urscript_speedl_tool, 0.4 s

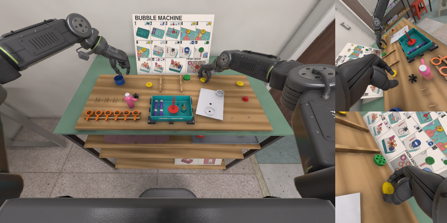R 201 491 570, 0 100 0, -50 0 87, 29, tips 12 18 104, 20 60 105, 6 60 105, -8 34 53, -18 33 49. L -188 362 460, 0 100 0, -98 0 -22, 7, tips 12 -25 105, 13 -53 105, 5 -37 62, -8 -34 56, -18 -33 50. Base. Head 0 54. Camera 522, 0 82 58, 100 0 0

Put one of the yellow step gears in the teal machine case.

speedl(in_tool([0.065, -0.018, -0.087, 0.00, 0.00, -0.24]), a=5) # right
rq_move(211) # right
set_thumb([0.000, 0.000, 0.000]) # right
set_index([0.000, -0.003, 0.001]) # right
set_middle([-0.002, -0.002, 0.000]) # right
set_ring([0.000, 0.000, -0.004]) # right
set_little([0.002, 0.000, -0.006]) # right
speedl(in_tool([0.000, 0.000, 0.000, 0.00, 0.00, 0.00]), a=5) # left
rq_move(232) # left
set_thumb([0.000, 0.000, 0.000]) # left
set_index([0.000, 0.000, 0.000]) # left
set_middle([0.000, 0.000, 0.000]) # left
set_ring([0.000, 0.000, 0.000]) # left
set_little([0.000, 0.000, 0.000]) # left
set_base([0.000, 0.000, 0.000])
set_head([0.00, 0.00])
